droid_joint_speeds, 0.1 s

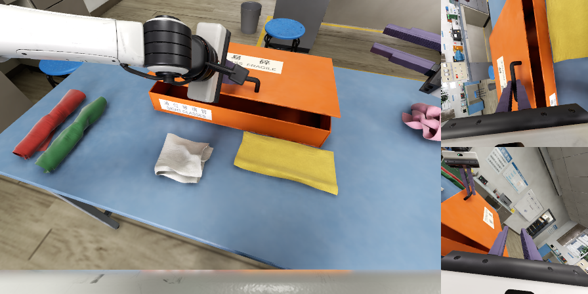R joints 55 73 -63 72 0 51 -139, 610 -372 218, 67 75 0, 59 -53 61, 35. L joints 100 25 -104 106 -132 49 -10, 577 -37 145, 65 -41 -64, -62 19 -76, 12. Torso joints 302. Base. Head 0 55. Camera 142 0 460, 57 0 -82, 0 -100 0

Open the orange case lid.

[0.00, 0.00, 0.00, 0.00, 0.00, 0.00, 0.00, 0.73, 0.00, 0.00, 0.00, 0.00, 0.00, 0.00, 0.00, 0.95, 0.000, 0.000, 0.000, 0.00, 0.00, 0.00]
